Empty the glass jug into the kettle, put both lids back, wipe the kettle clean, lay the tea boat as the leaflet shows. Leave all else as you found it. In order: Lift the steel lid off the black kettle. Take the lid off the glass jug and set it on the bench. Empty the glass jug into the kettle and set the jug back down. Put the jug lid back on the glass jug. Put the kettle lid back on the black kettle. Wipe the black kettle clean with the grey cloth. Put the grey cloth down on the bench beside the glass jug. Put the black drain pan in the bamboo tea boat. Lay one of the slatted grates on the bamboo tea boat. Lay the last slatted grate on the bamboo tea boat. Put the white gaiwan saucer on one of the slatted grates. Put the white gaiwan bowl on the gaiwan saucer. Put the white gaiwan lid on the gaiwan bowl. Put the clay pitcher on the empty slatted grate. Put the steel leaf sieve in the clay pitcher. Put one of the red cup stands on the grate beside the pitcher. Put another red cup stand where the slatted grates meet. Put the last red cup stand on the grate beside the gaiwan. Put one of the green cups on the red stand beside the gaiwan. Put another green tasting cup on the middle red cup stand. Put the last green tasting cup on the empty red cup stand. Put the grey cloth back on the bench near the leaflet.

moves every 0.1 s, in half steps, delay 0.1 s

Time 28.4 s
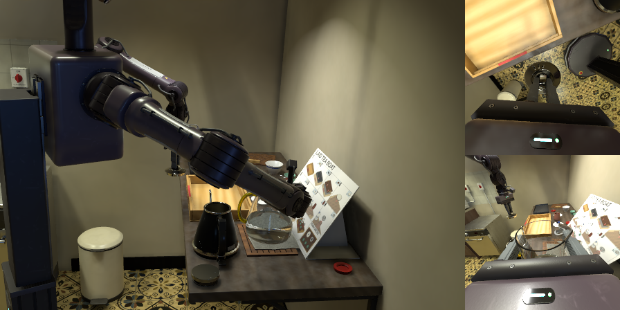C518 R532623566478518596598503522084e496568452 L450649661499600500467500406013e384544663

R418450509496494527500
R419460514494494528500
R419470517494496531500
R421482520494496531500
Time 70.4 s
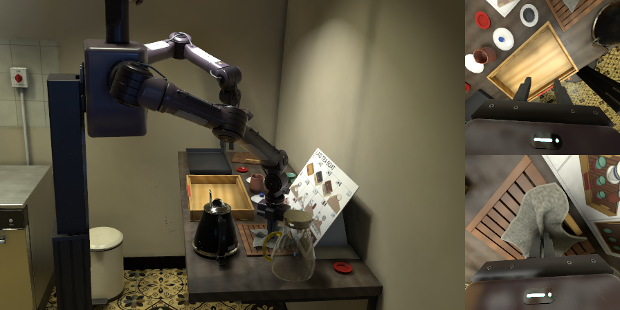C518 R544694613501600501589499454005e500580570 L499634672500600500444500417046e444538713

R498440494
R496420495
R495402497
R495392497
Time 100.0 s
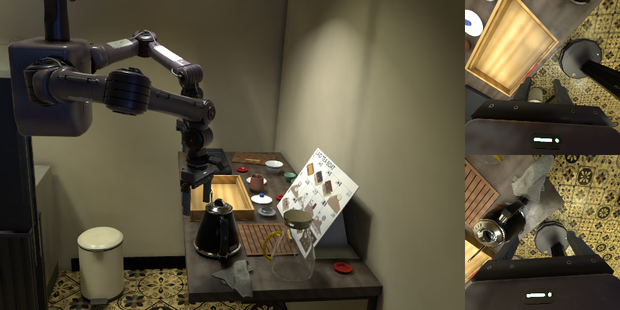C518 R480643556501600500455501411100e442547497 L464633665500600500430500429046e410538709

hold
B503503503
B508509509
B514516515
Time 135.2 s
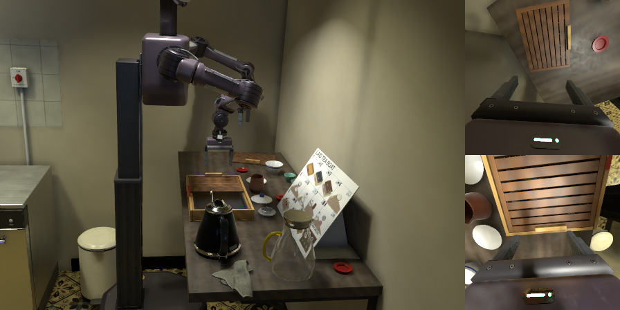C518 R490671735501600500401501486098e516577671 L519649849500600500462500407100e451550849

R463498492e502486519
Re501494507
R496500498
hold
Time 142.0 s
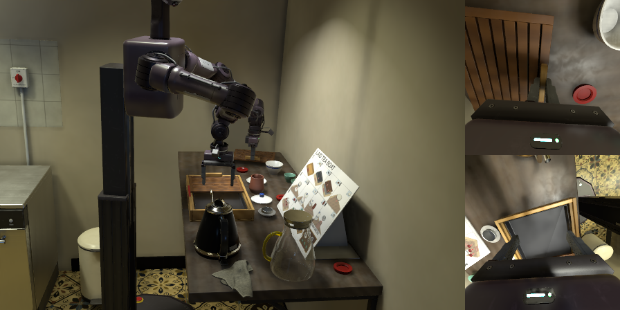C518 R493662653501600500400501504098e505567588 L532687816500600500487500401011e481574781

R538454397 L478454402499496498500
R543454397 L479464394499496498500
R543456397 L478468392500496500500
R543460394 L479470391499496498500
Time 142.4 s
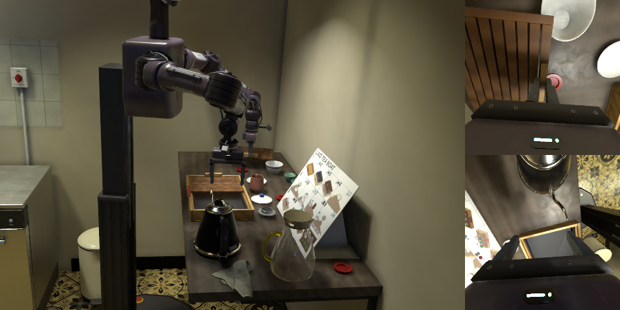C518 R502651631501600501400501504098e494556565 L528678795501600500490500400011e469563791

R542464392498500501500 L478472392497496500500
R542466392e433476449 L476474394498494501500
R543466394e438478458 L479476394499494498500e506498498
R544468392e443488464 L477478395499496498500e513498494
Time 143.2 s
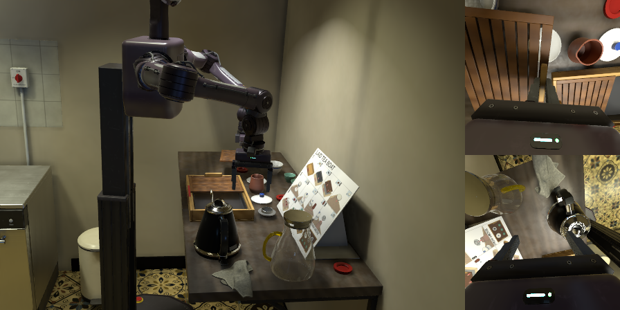C518 R522637583500600500400500503098e465547542 L519669748502600499498499400011e468561792

R544482392 L478490392499496498500
R544486392 L476494394499496498500
R541488395e516490507 L476496394500494500500
R524492434 L478498392500494500500e573516441
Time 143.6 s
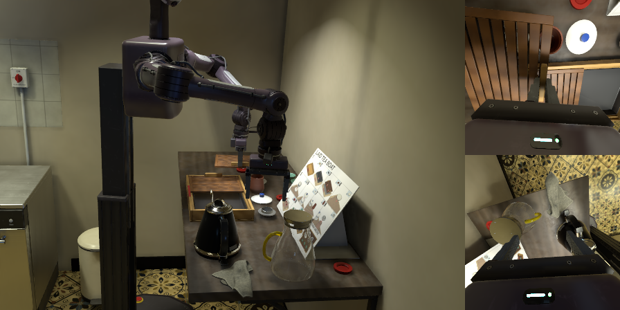C518 R532634558500600501400500504098e462547541 L513667724503600498502498400011e478565786

R508494478 L478500392499496498500e573516431
L477502395500496497500e568524425
L476504396500496497500e562530417
L476506396500496500500e555532412
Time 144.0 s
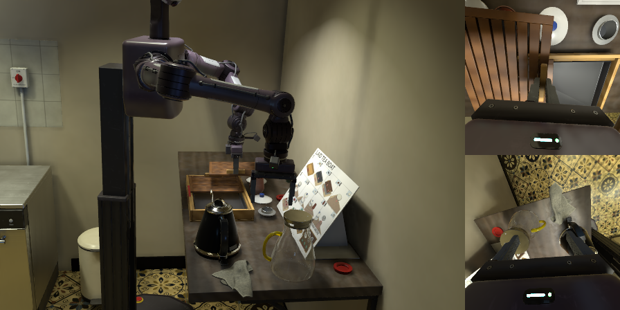C518 R535633552501600500400501503098e463546542 L509668700504600498506497400011e493570772

L475508395500496500500e549532404
L477512395499494498500e539532402
L477514395499494498500e530532397
L477516395499496498500e521530396
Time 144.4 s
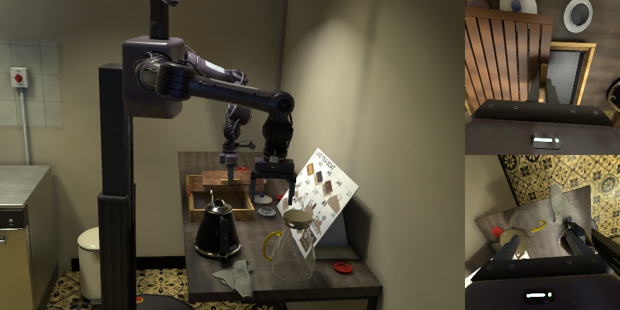C518 R535634552501600500400501503098e463546542 L504671676504600497510497401011e503577751

L476516396499496498500
L477518398500494500500
L478518402500496500500
L486510437499498498500
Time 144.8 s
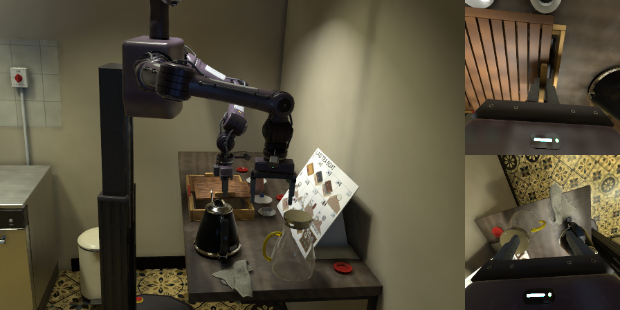C518 R535633553501600500400501503098e463546542 L499675653504600497514496401011e506584728

L493502482
hold
L499498508
R498498504
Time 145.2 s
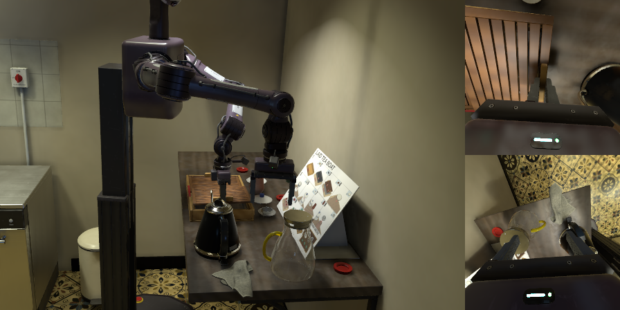C518 R535633553501600500400501503098e463546542 L498676647505600496514495401011e505586720

hold
hold
L498500504
hold
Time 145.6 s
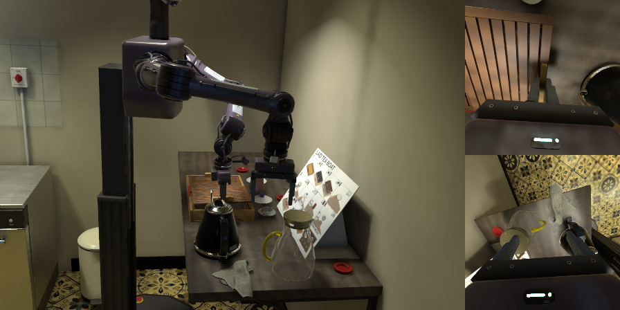C518 R535634552501600500400501503098e463546542 L498676647505600496514495401011e505586720

hold
hold
hold
L500508503503498500500
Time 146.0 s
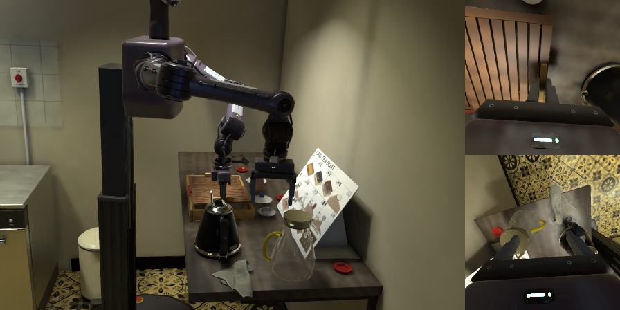C518 R535634553501600500400501503098e463546542 L498677648505600496514495401011e505586721

L500516503
L497516505503498500500
L493510508
L489504512
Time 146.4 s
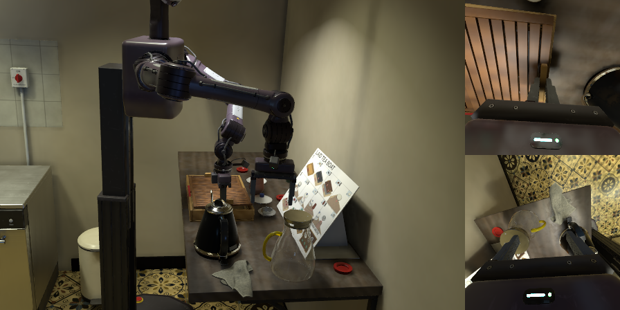C518 R535634552501600500400501503098e463546542 L498680648505600498516497401011e504587720

L487500513
L490504510503500503500
L494512505505498506500
L496516501506498508500
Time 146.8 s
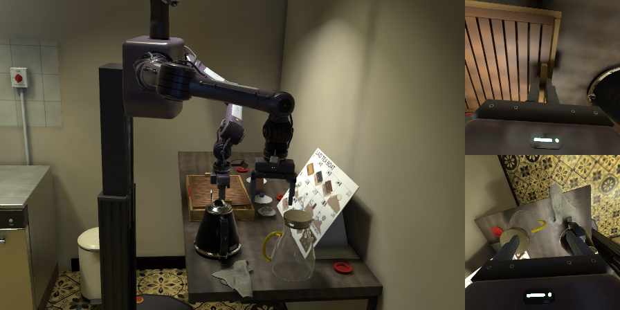C518 R535634553501600500400501503098e463546542 L497681650504600498515498401011e504588721

L496514501505498506500
L497510500
L500508500500498500519
hold
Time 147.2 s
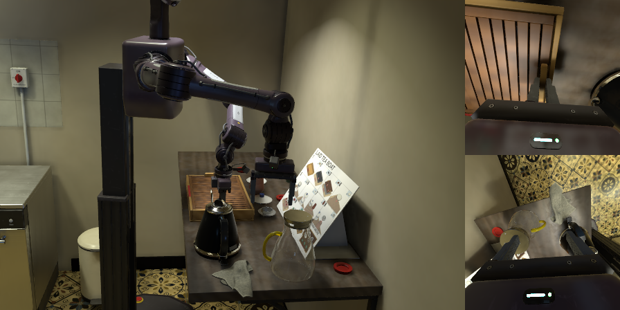C518 R535634553501600500400501503098e463546542 L497684649500600501515501401011e503589718

L500500500500500500500
hold
L500502497500498500500
hold
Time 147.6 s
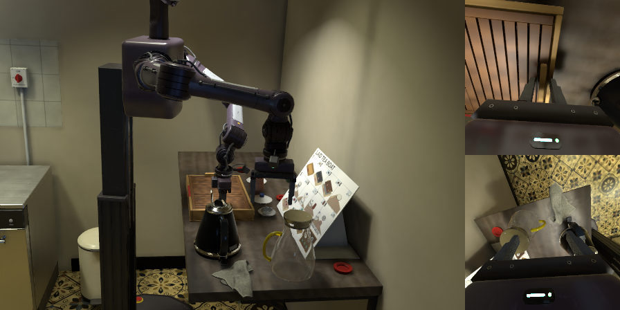C518 R535634553501600500400501503098e463546542 L498684649500600501515501401030e503589718

L498496501
L498466501e512478498
L500438503e523454497
L500452503e519462495
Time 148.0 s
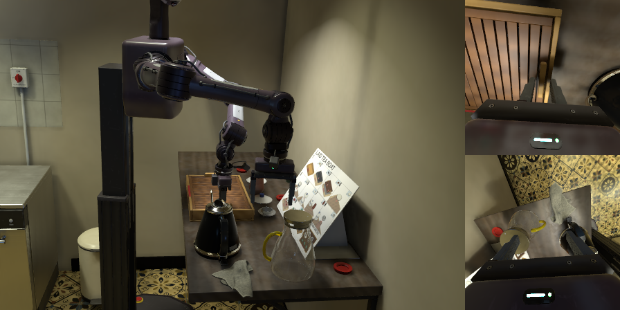C518 R535634553501600500400501503098e463546542 L498679649500600501516501401030e504587718

Le506486495
hold
hold
hold
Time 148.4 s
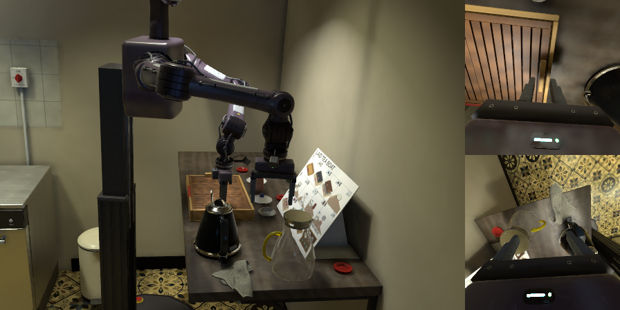C518 R535634553501600500400501503098e463546542 L498676649500600501516501401030e506582717

hold
L516486549500494500540e516468539
L533474599500486500540e520450589
L541472618499482498540
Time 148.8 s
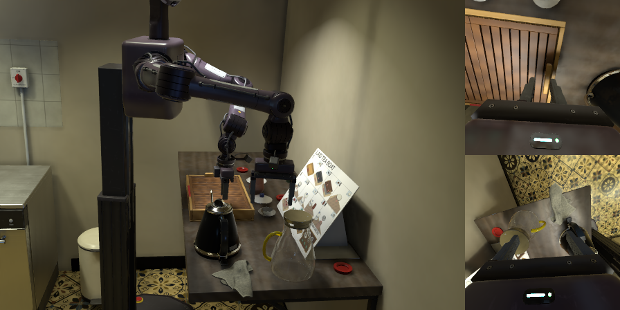C518 R535634552501600500400501503098e463546542 L500674656500600501519501402030e508580721

L540476620498484501540
L538480618498484501540
L539482615500484500540
L540486614502484499534
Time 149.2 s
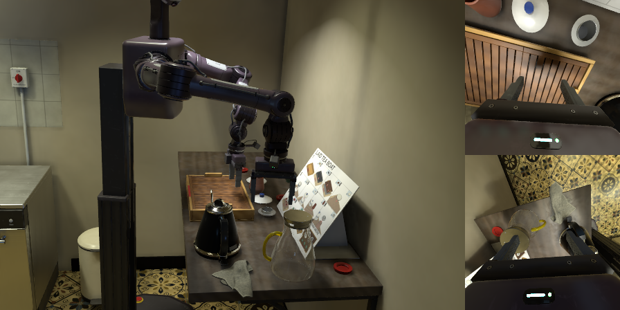C518 R535633553501600500400501503098e463546542 L510669682500600500532500405083e506572747

L540492614500484500500
L540498617500484500500e456474579
L541502618500482500500e456476566
L541506618500482500500e451490560
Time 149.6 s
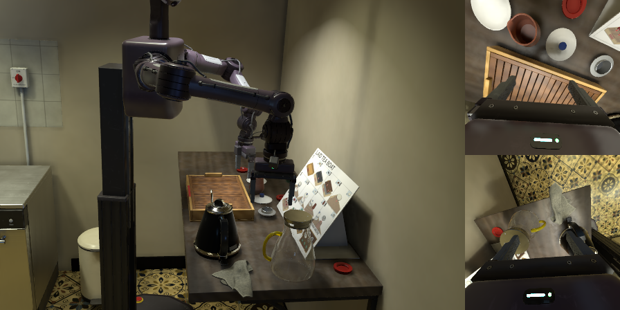C518 R535634553501600500400501503098e463546542 L519668707500600500543500410110e497566767

L541510618500484500500
L539514615500484500500
L540516614500484500500
L539520615500484500500
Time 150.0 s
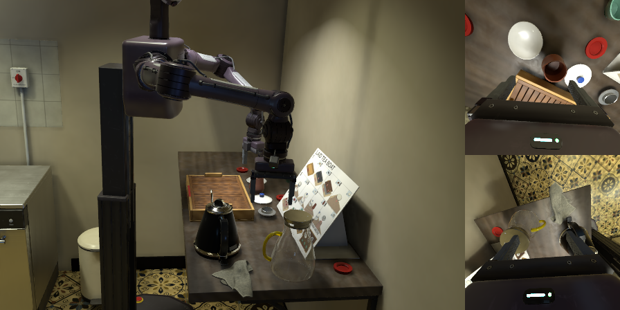C518 R535634553501600500400501503098e463546542 L529670732500600500555500416110e486564779

L535522605502484499500
L521514565
L506504521
L498498501
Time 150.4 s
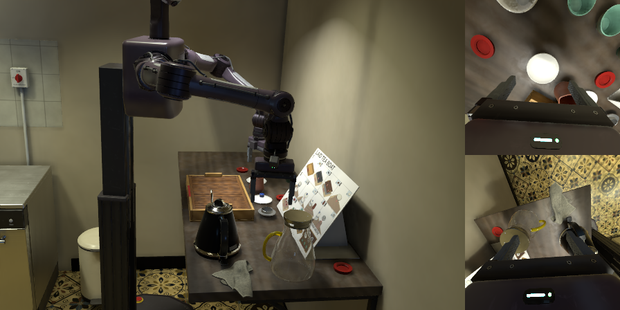C518 R535633553501600500400501503098e463546542 L536674750500600500562500421110e482564783

L496498498
hold
hold
L498534501499498498500
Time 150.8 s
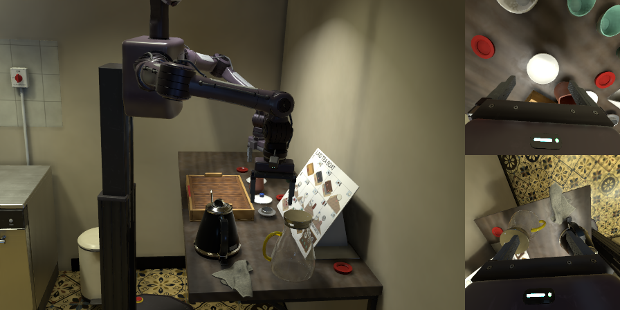C518 R535634553501600500400501503098e463546542 L535674750500600501561501421110e482564783

L498568501
L497580500
L500574500e528532467
L497556500e520526474
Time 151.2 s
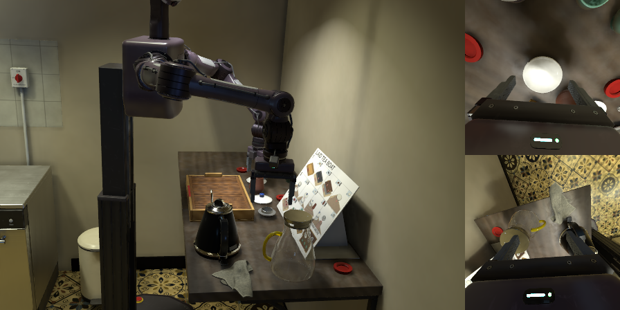C518 R535634553501600500400501503098e463546542 L535688750500600500562500422110e484570780

L500534500499500498478
L497518500
hold
hold
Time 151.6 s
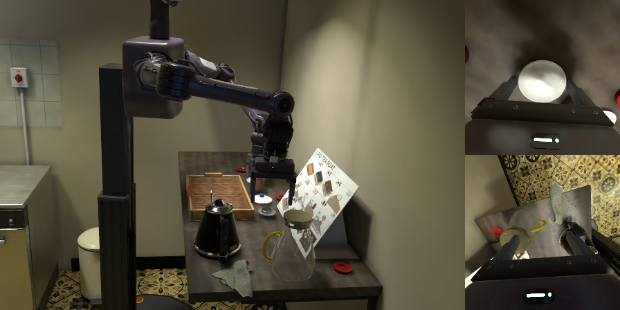C518 R535634553501600500400501503098e463546542 L536695750500600500562500422097e487574776

hold
hold
L498498501500500500492
L498492501
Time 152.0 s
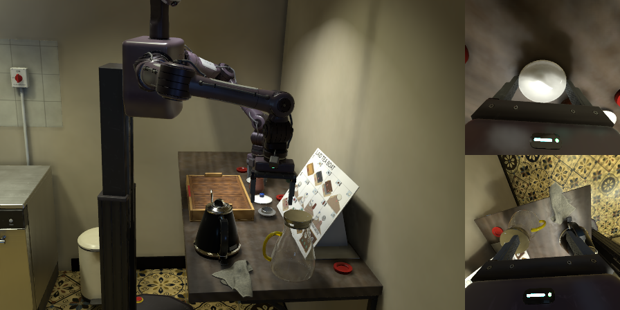C518 R535634553501600500400501503098e463546542 L536695750500600500562500422095e487574776

L498480501
L496442501
L494406499
L487396490
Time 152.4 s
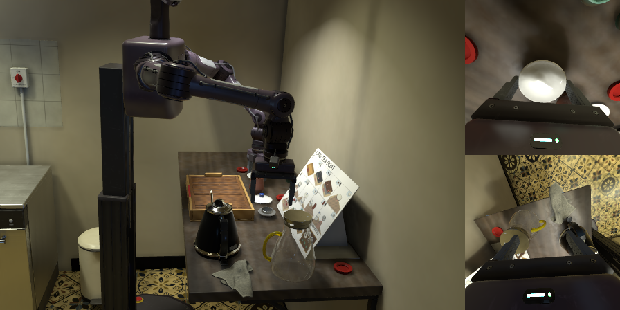C518 R535634553501600500400501503098e463546542 L536687750501600500562499422095e485571779

L476406476
L456434451
L435462429e497486505
L424484418
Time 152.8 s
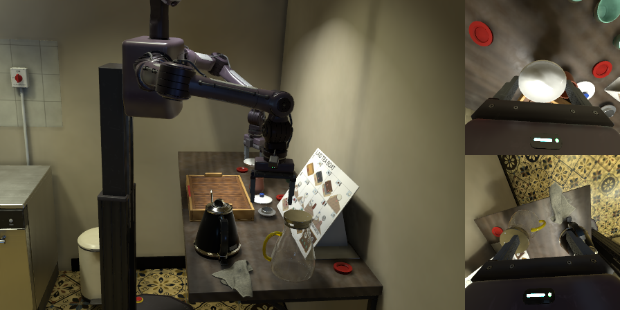C518 R535633553501600500400501503098e463546542 L528669742501600500562499422095e480563785

L424498415
L424514418
L426528421
L427540422
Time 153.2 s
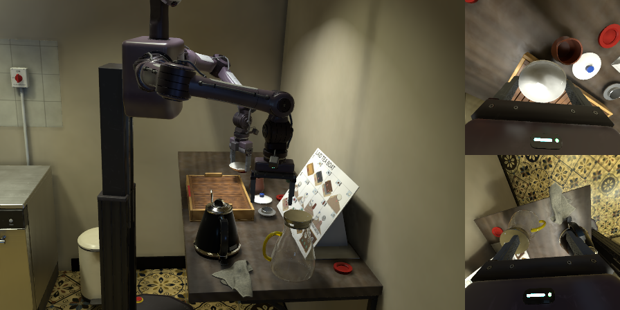C518 R535634553501600500400501503098e463547542 L512670724500600500562500422095e482565783

L435546429
L461530457500502500500
hold
hold
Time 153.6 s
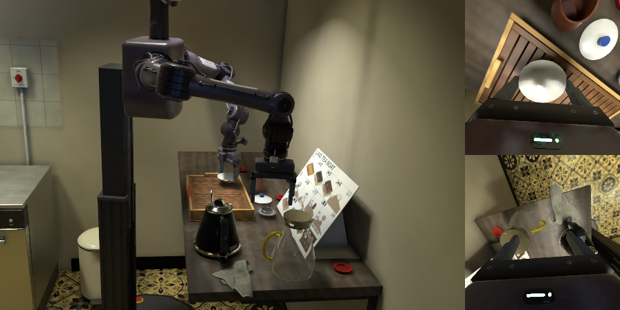C518 R535634552501600500400501503098e463547542 L501678711500600500562500421095e487573776

hold
hold
hold
L498516501
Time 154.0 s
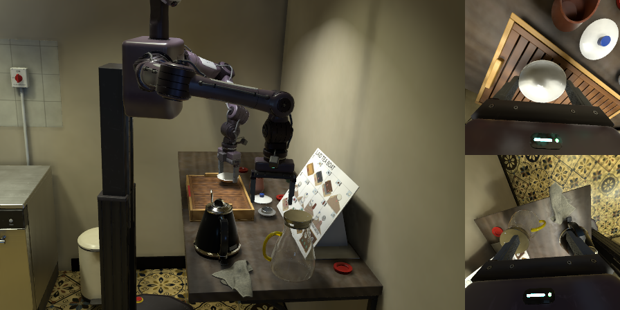C518 R535634553501600500400501503098e463547542 L501678712500600500562500421095e487573776

L498530501500498500500
L497526503
L497514503500500500515
L497506503
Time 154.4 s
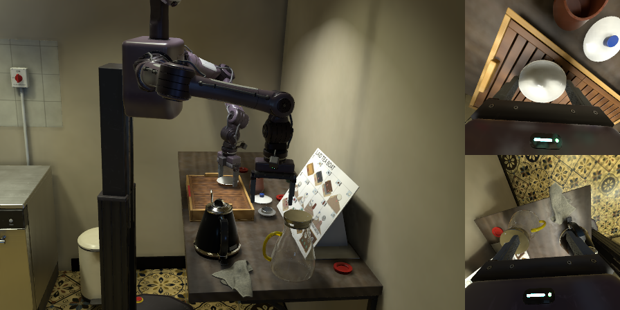C518 R535634553501600500400501503098e463547542 L501683712500600500562500422095e487575775

hold
L498500501
hold
hold
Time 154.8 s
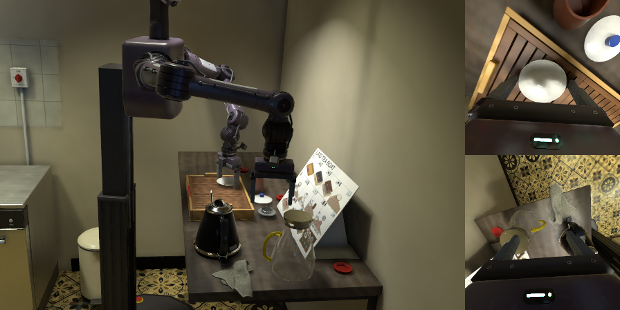C518 R535634553501600500400501503098e463547542 L501683712500600500562500422110e488576775

L498496501
L497480503e504486502
L503464510500500500496
L529460543
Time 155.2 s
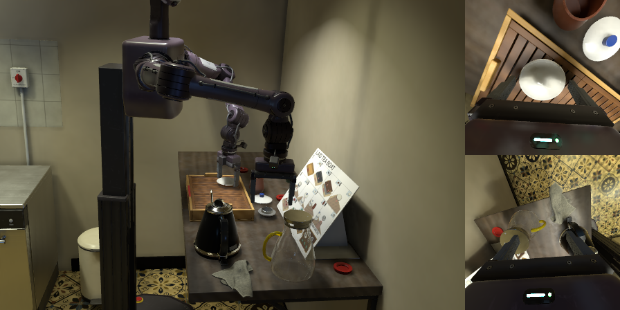C518 R535634553501600500400501503098e463546542 L501681712500600500562500421110e488575775

L557462577
L570466597
L570470600
L570474600
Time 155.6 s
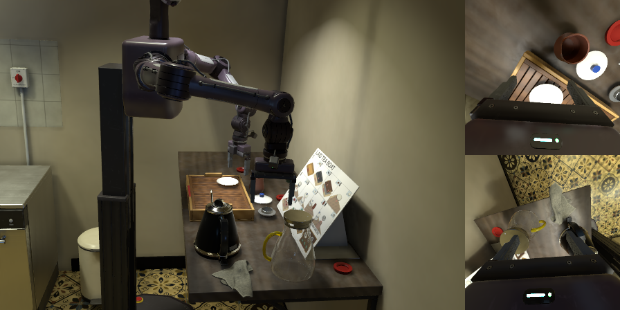C518 R535634553501600500400501503098e463546542 L514673728500600500562500422106e482567783

L572480599
L573486598e498482504
L573490598e507488497
L574496599e517496489
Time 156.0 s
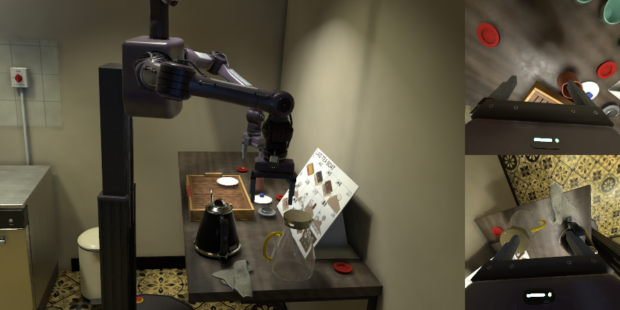C518 R535633553501600500400501503098e463546542 L531669750500600500562500422106e478562786

L572502599e528500480
L573508600e542504469
L570512597
L559514583
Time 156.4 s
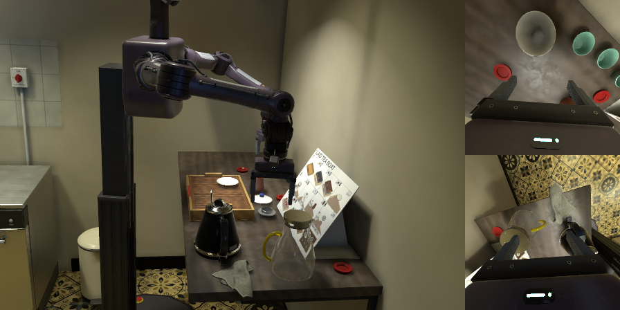C518 R535634553501600500400501503098e463546542 L547670772499600500562500421106e483562783

L548516569
L542514559
L524506537
L507500512
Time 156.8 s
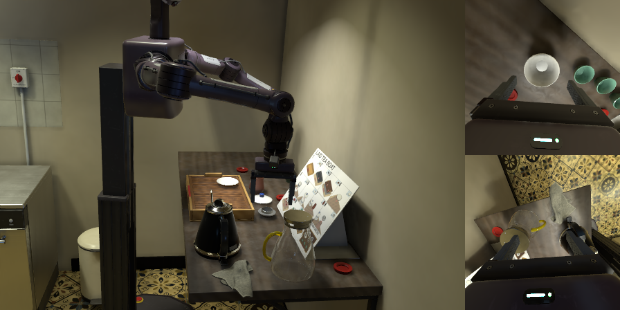C518 R535634553501600500400501503098e463546542 L559674787499600500562500421106e494567772

hold
hold
L496498501
hold
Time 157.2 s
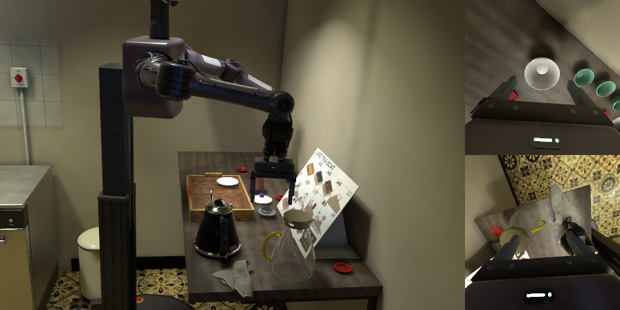C518 R534633553501600500400501503098e463546542 L559674787500600500562500422106e495568770

L494510499
L493534501499500498500
L493548501
L493548498
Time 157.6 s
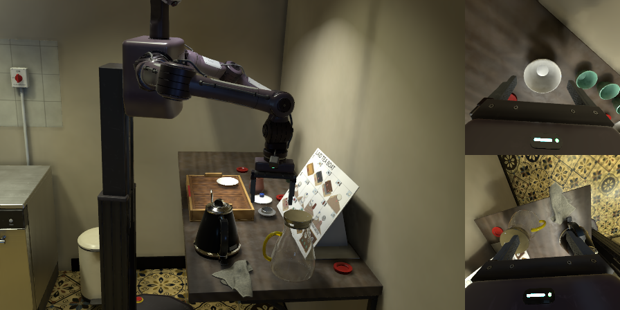C518 R535634553501600500400501503098e463546542 L559679787500600500562500422106e495571768

L496538498
L496526498e511530463
L496512498
hold
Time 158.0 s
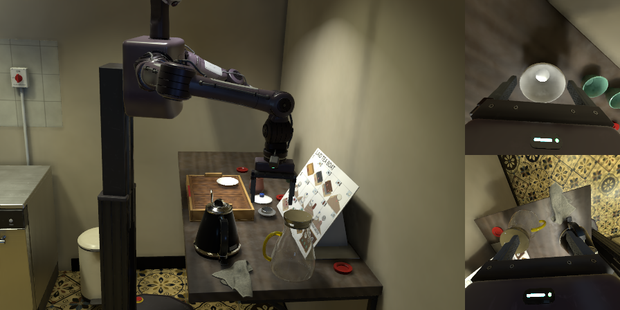C518 R535634553501600500400501503098e463546542 L559687787500600499562499421106e498578760

hold
L494498499500500500474
hold
hold
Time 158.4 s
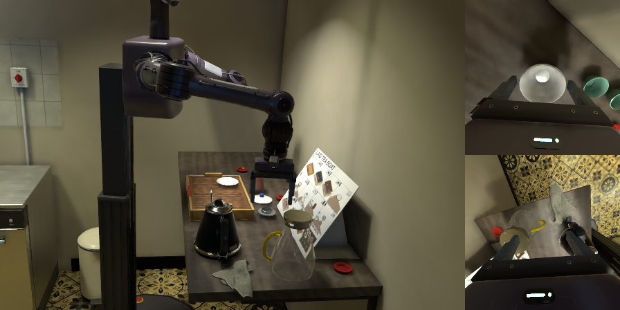C518 R535633553501600500400501503098e463546542 L559687787500600499562500421106e498579759

L493496498
hold
hold
hold
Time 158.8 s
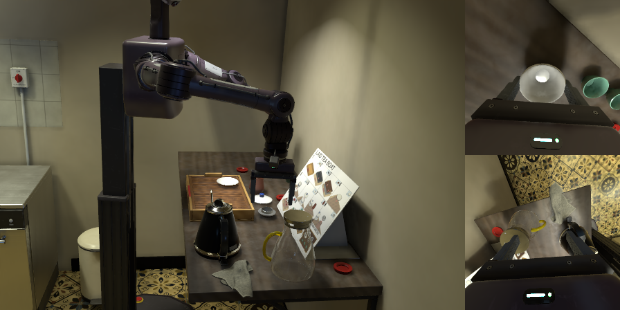C518 R535634553501600500400501503098e463546542 L559687787500600500562500421086e498579759

hold
L494496499500500500493
L494492499
L492486496
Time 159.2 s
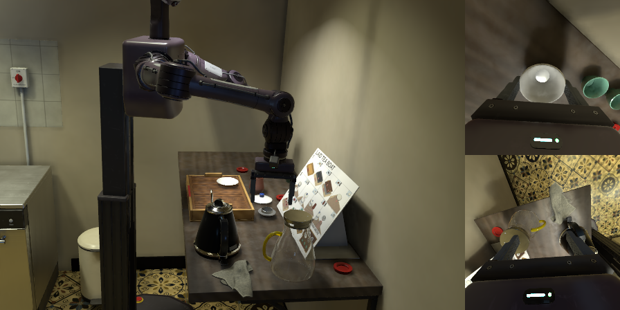C518 R535634553501600500400501503098e463546542 L559687787500600500562500421086e498579759

L478476482
L466466464
L458462451
L446468433
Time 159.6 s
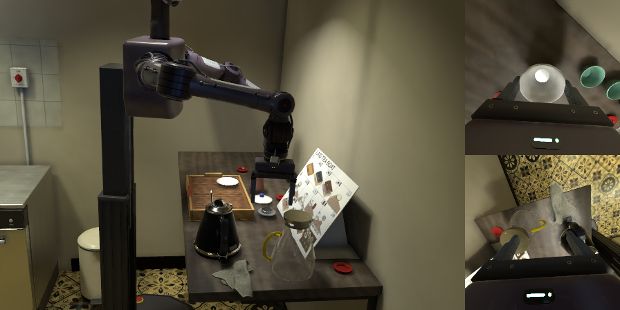C518 R535634553501600500400501503098e463546542 L555682782500600500562500422086e493572770

L436474418
L434476412
L434478412
L434480412
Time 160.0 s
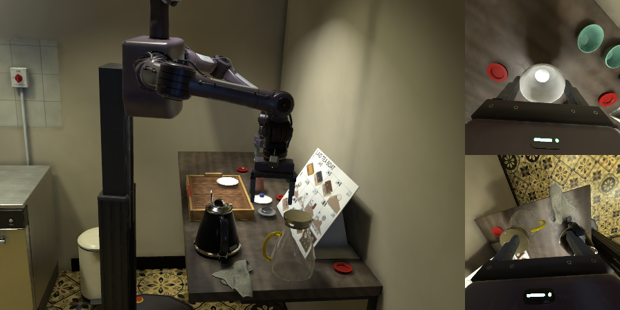C518 R535633553501600500400501503098e463546542 L541676765501600500562500422086e482566783

L434480415
L432478416
L434478415
L435478416
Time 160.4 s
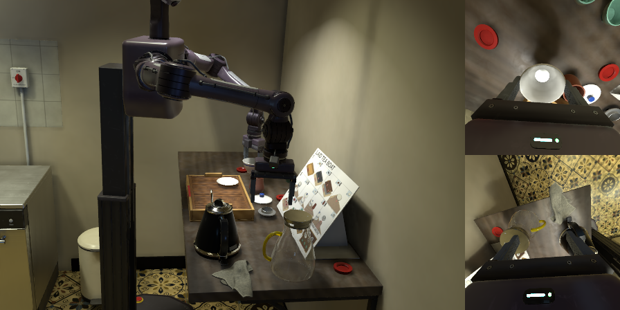C518 R535634553501600500400501503098e463546542 L527672746501600500562500422086e477565786

L435478416
L434480415
L434480415
L435478416e534508475
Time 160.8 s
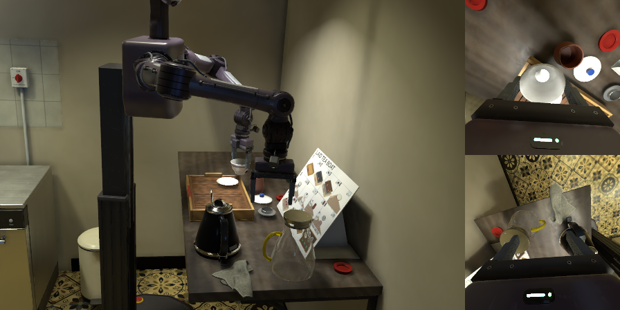C518 R535634553501600500400501503098e463546542 L513667727500600500562500422086e478566786

L439486424
L456508445
L472524468
L487518487
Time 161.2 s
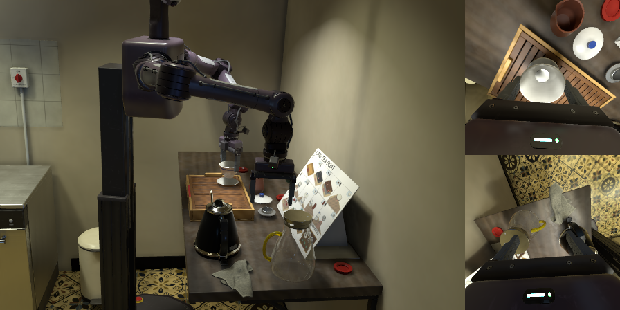C518 R535634552501600500400501503098e463546542 L502667713500600500562500421086e484569780

hold
hold
hold
L500514503
